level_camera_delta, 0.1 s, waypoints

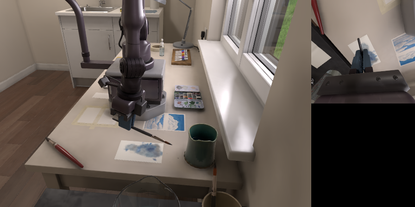R -85 366 511, -16 98 8, 43 0 91, 5. Camera 459, 0 50 86, 100 0 0

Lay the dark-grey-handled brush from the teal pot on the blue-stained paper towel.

R487576521490522483495
